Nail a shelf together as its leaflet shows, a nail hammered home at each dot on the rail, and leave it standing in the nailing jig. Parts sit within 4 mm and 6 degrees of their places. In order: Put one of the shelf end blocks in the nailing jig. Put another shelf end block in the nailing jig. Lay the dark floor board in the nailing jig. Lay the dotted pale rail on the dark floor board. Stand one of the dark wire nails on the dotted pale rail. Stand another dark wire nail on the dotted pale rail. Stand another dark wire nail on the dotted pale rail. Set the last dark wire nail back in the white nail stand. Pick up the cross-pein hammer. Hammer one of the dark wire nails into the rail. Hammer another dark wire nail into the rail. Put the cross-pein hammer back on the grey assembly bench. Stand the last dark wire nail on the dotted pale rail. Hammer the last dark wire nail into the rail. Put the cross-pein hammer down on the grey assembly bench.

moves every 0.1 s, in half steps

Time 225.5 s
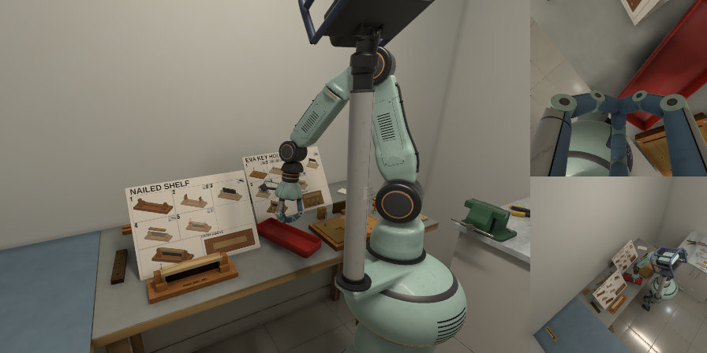C521 R520625476490598484563519575000t500493633i506504632m493504633e573498458

R575474559495512513500
R575476564496514516500
R573480563498516514500
R571482564502518516500
R571484569506518518500
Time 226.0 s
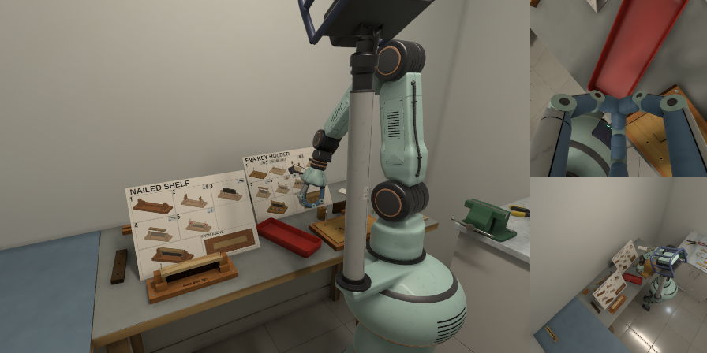C521 R540619493472595485569531565000t500493633i506504632m493504633e588494455

R568486570506518516500
R567490573509518515500
R564494575512516514500
R563496576514514514500
R561498577516512513500
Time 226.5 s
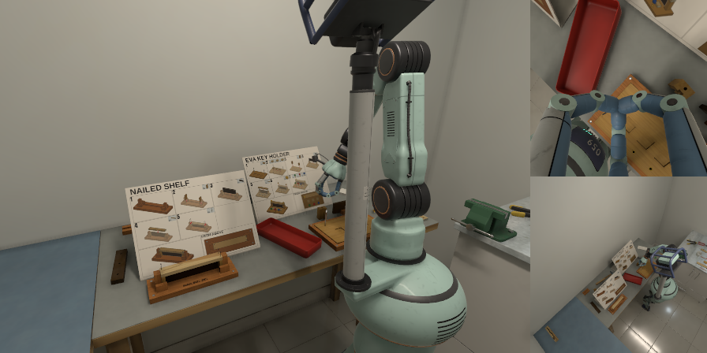C521 R557616513456590499573537557000t500493633i506504632m493504633e591494456

R560500579519510512500
R557502580519508512500
R555504581520506510500
R553506581523504507500
R550508582526502506500
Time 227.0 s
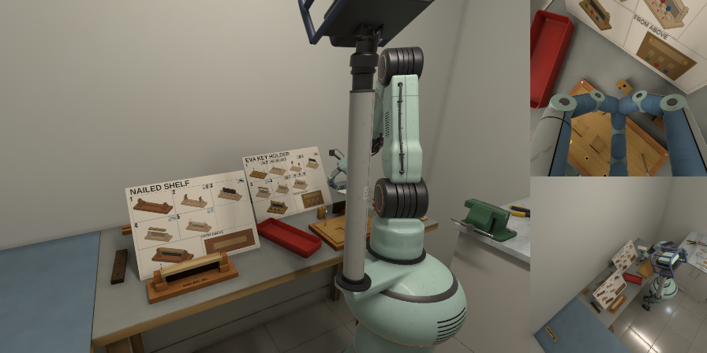C521 R572616536447583518573534560000t500493633i506504632m493504633e595498469

R549510581526500506500
R549512585526498504500
R546512586527498503500
R543514585528496501500
R541516584529496499500
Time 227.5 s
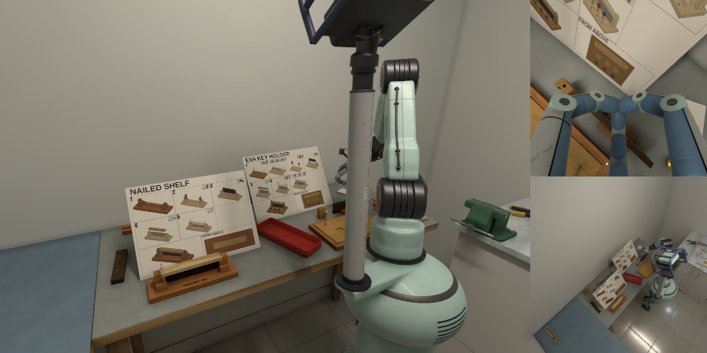C521 R585620560443574536570520569000t500493633i506504632m493504633e602505484

R540518586529496497500
R538520585530496495500
R537522587530494495500
R535522586531494493500
R533524587532494492500
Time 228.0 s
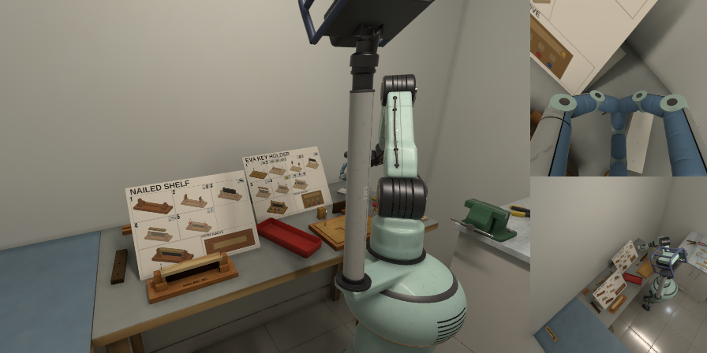C521 R595624582443565550566500575000t500493633i506504632m493504633e610516499

R533524587532494490500
R530526588532496490500
R529528586532496490500
R527534581535494493500
R523540570535492499500
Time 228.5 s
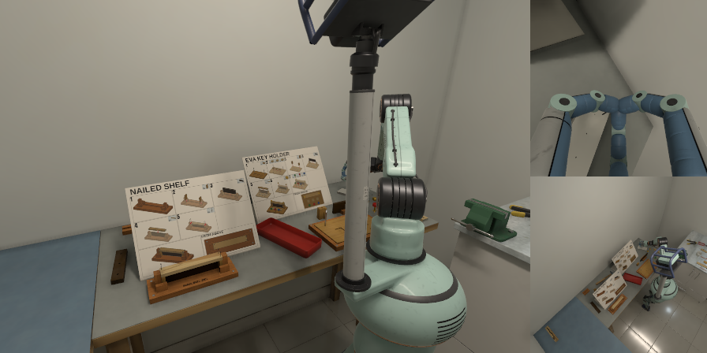C521 R605633607444550566560469574000t500493633i506504632m493504633e617533513

R513548542533490509500
R506554518530488517500
R500548504520492515500
R498536499511496509500
R496526498
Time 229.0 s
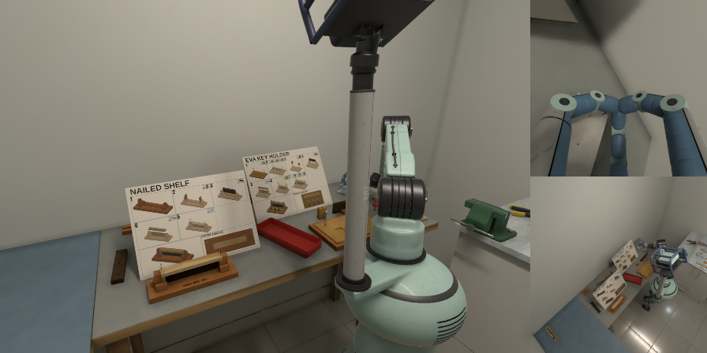C521 R606644611435531570558461571000t500493633i506504632m493504633e624553522

R498520499
R498510499500498500500
hold
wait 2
R498502499
R498506499
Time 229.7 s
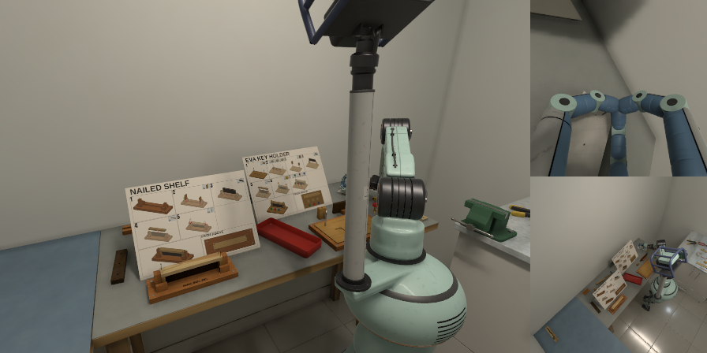C521 R606646611435531569558461572000t500493633i506504632m493504633e624555523

R498508499
R498506499
R498506499
R500506500
hold
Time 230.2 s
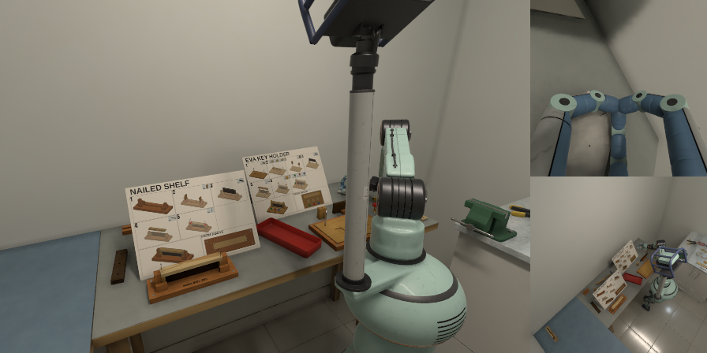C521 R605648611435531569558461572000t500493633i506504632m493504633e624557524

hold
hold
R498502499
hold
R499504502
R500504500
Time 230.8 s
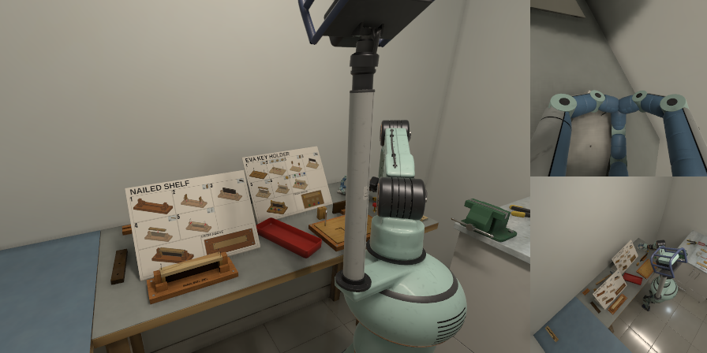C521 R605648611435531569558461572000t500493633i506504632m493504633e624557524

R500504500
hold
Rt500504498i497498498m505497497
Rt500504497i496497497m506497496
hold
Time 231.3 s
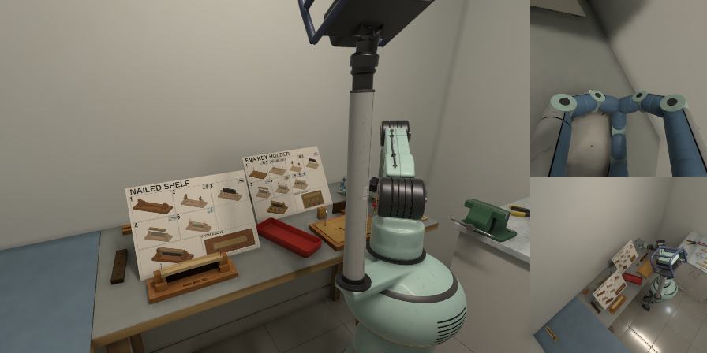C521 R605649611435531569558461572000t500493633i506504632m493504633e624558524

R501502498
R501504498
hold
hold
R500502500
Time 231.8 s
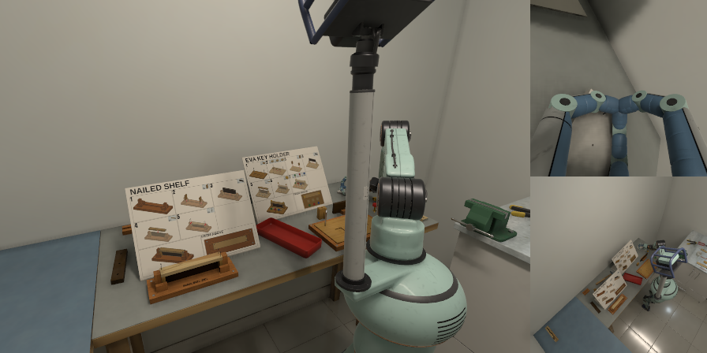C521 R605649611435531569557461572000t500494632i505503632m495504633e624558524

hold
hold
R501502498
R502502496
hold
hold
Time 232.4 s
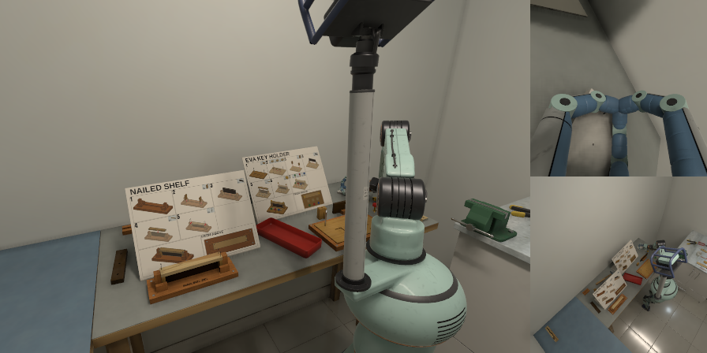C521 R605649611435531569557461572000t500494632i505503632m495504633e625558524

R501500498t500502498i497498498m503497497
Rt500501499i499499499m501499499
R501498498t500499500i501501500m499501500
R500496500t500497500i503502500m497502500
Rt500494500i505503500m495503500
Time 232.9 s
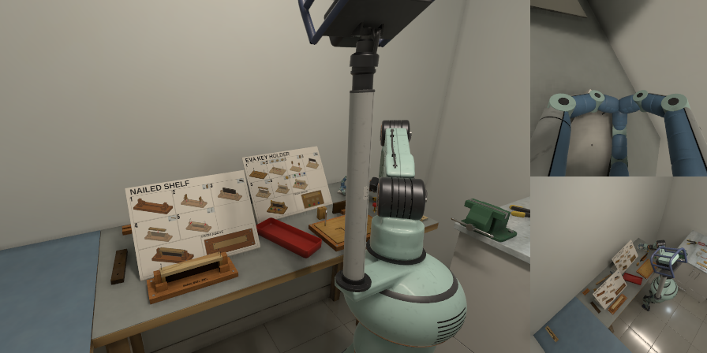C521 R606648611435531569558461572001t500492632i507504632m493506633e625557524

R500496500t500492500i507504500m493503500
Ri505503501
hold
hold
hold
R502492501
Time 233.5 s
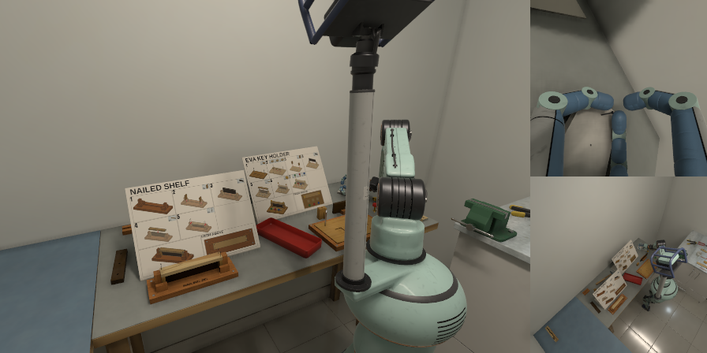C521 R606648611435531569558461572014t500485632i513508633m487508633e625557524

R502482501498502499500
R503470499489506491500
R502458496476510479500
R500452494462516471500
R501452492454520466500
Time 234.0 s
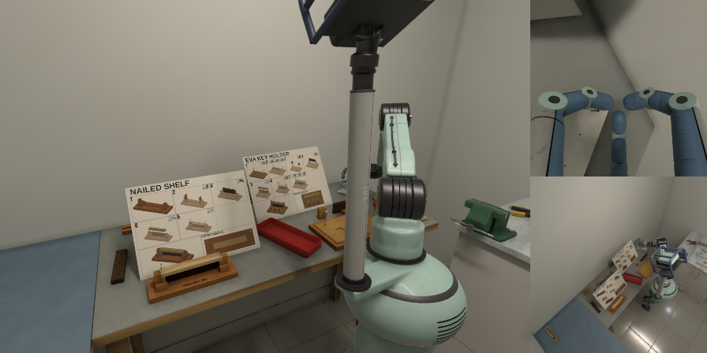C521 R606639610448555566559467574014t500485632i513508633m487508633e619541518

R500452494456520466500
R499454497458520470500
R499460502459520474500
R498468506460518477500
R498476506457518478500
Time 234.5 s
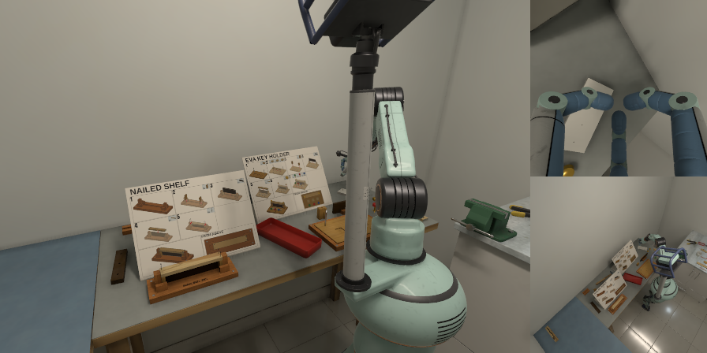C521 R607629609476586544565480573014t500485632i513508633m487508633e606527510

R496490505453522478500
R498506506446526478500
R502528505444526479500
R502546505449522481500
R501554503468514489500
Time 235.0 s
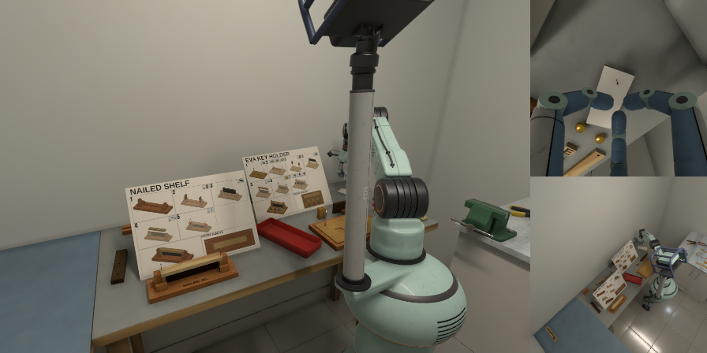C521 R607635609499600503578499563014t500485632i513508633m487508633e601545523

R500546500489506495500
R502524496
R499508497500500500500
hold
hold
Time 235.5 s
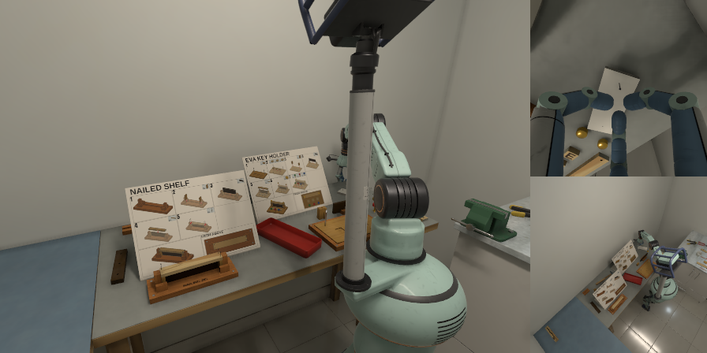C521 R607640609500600500579500562014t500485632i513508633m487508633e600551526

R502518501
R502536501
R501542503
R499536502
R500526500
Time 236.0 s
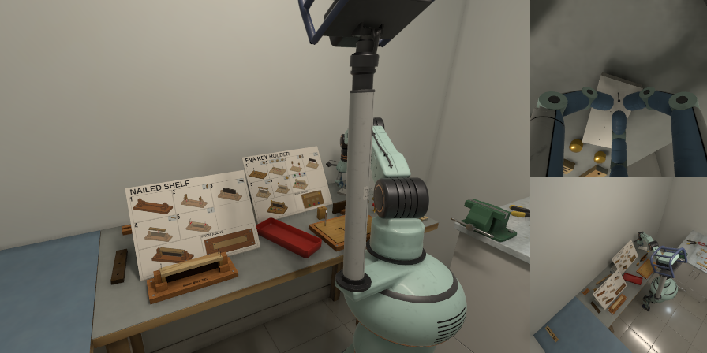C521 R608649609500600500579500562014t500485632i513508633m487508633e600556528

R500516500
R500512500
R500512500
hold
R500502500
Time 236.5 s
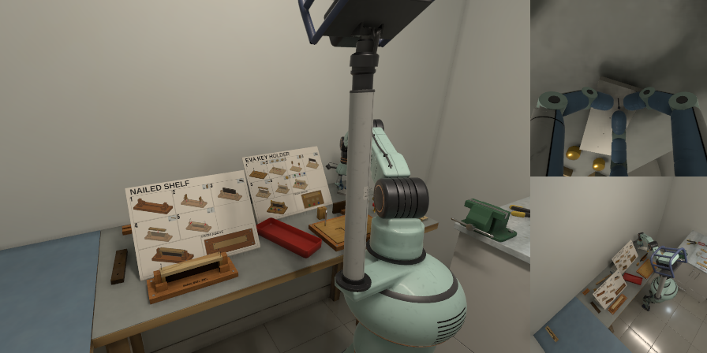C521 R608651609500600500579500562014t500485632i513508633m487508633e600557528

hold
hold
R501500498
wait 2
R502500501
hold
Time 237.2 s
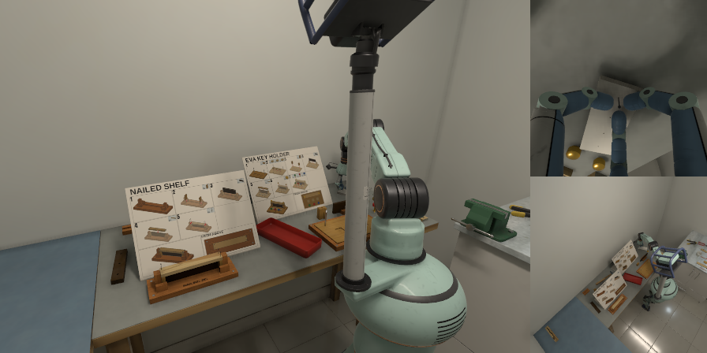C521 R608651609500600500579500562014t500485632i513508633m487508633e601557528

hold
Rt500505500i496497500m504497500
hold
Rt500505500i496497500m504497500
Rt500504501i495497500m505497500
Rt500504501i495498500m505497500
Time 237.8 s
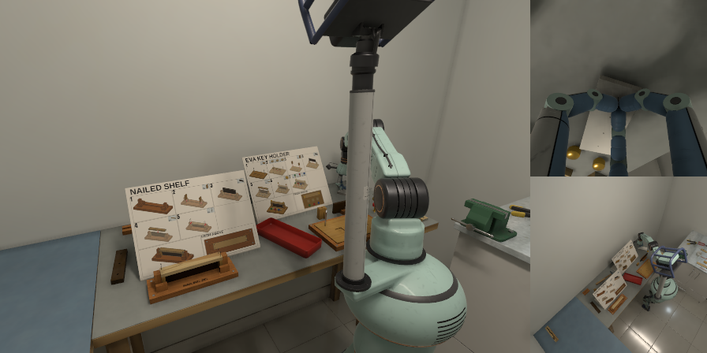C521 R608651609500600500579500562003t500491633i508504633m491505633e601557528

Rt500505500i495498500m505497500
Rt500503497i496498496m504498496
Rt500507493i489494489m511494489
Rt500511490i484490483m517491483
Ri483491485
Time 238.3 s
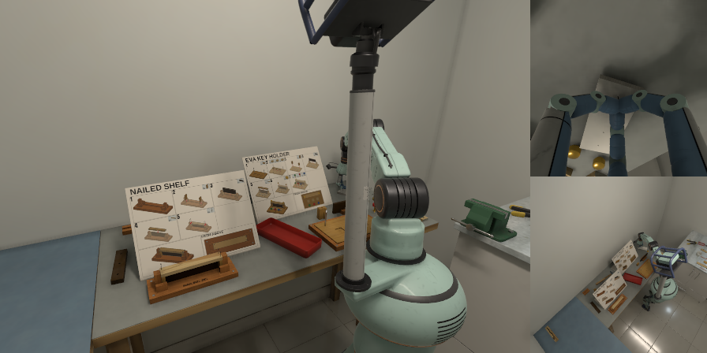C521 R608651609500600500579500562000t500494631i505503631m493502631e601557528

Rt500509494i487493489m514494489
Rt500509493i486492488m515493488
Ri486492487m515493487
Rt500510492i485491486m516493486
Rm517492486
Rt500511491i484491485m517492485
R498498499
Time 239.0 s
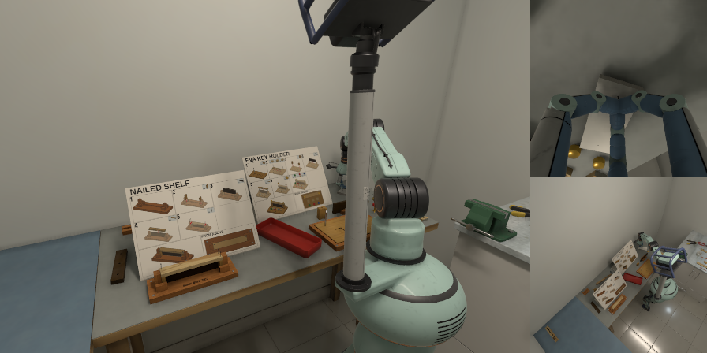C521 R608651609500600500579500562000t500494631i505503631m493502632e601557528

R498492499
R500486500
R500482500
R500476500
R500470500
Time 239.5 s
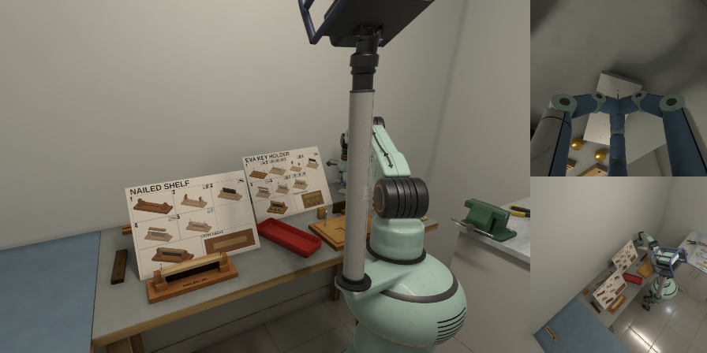C521 R608646609500600500579500562000t500494631i505503632m493502632e600555527

R500478500
R500492500
hold
hold
R500512500
R499522502
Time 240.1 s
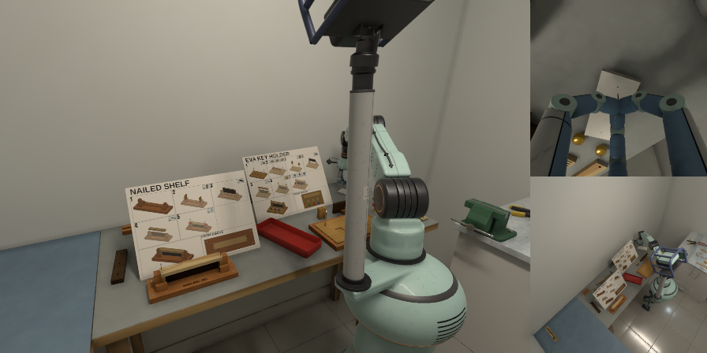C521 R608645609500600500579500562000t500494631i505503632m493502632e601554527

R497520501
R499512502
R500506500
hold
hold
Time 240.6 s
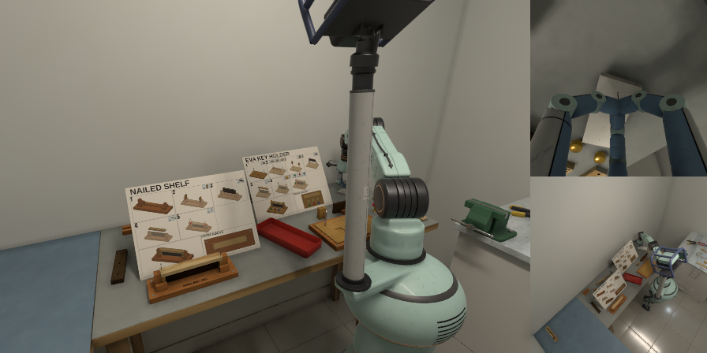C521 R608648609500600500579500562000t500494631i505503632m493502632e600556527

R500502500
R500504500
R500506500
R500508500
R500508500
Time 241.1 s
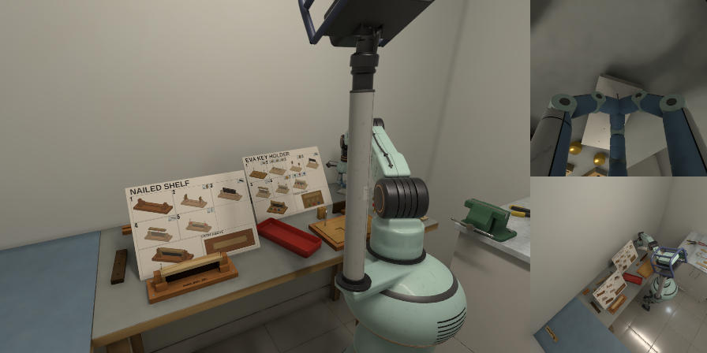C521 R608649609500600500579500562000t500494631i505503632m493502632e600556528

R500510500
R498512499
R498516499
hold
hold
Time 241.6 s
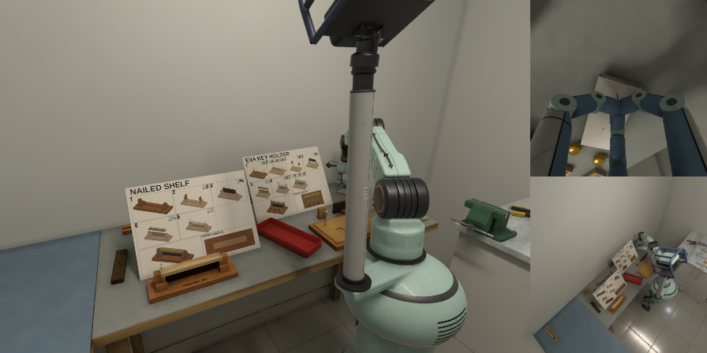C521 R608649609500600501579500562000t500494631i505503631m493502631e600556528

R499512497
R499508497
R498504499
R498500499
R500496500
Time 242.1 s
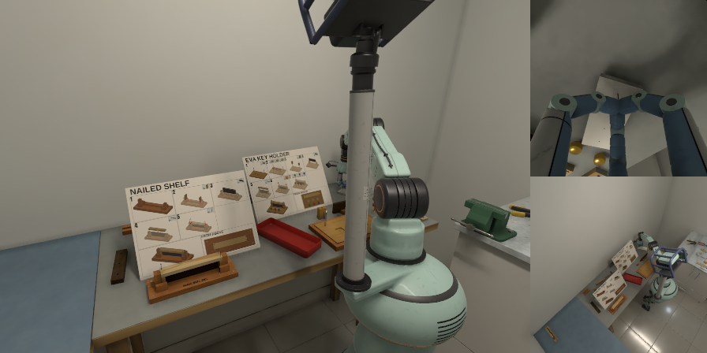C521 R608649609500600500579500562000t500494631i505503632m493502632e600556528

R500492500
hold
hold
hold
R502502501
R503502499
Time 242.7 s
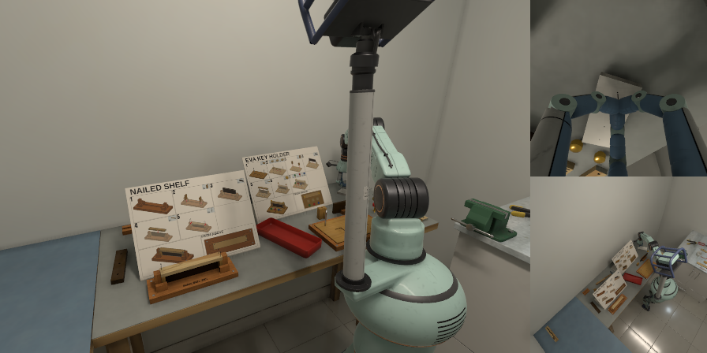C521 R608648609500600500579500562000t500494631i505503632m493502632e600556527

R503504499
R500504500
R500506500
hold
R500504500
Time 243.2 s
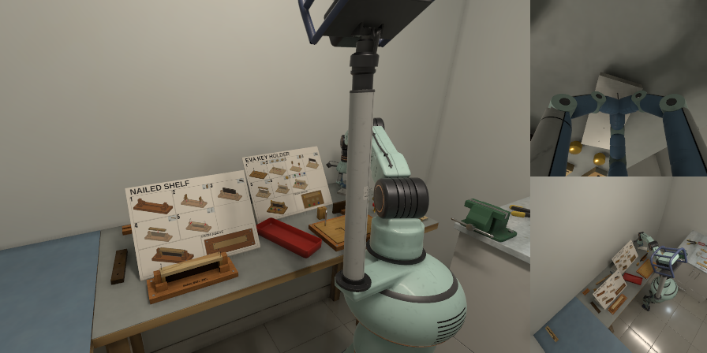C521 R608649609500600500579500562000t500494631i505503632m493502632e601556528

R500502500
hold
hold
R500504500
R500506500
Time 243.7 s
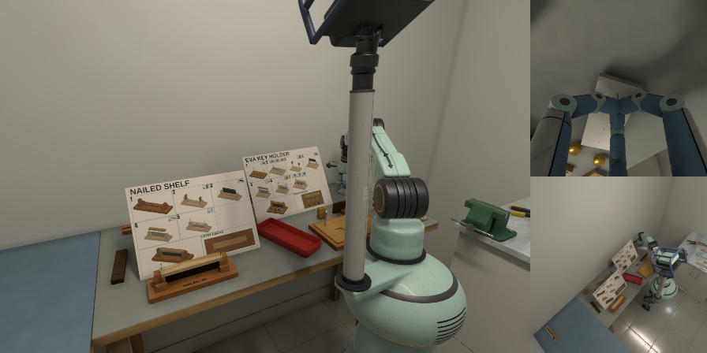C521 R608650609500600500579500562000t500494631i505503632m493502632e601556528

R500508500
R500508500
hold
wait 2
Rt500505497i492495494m509496494
Rt500499501i501500501m500501501
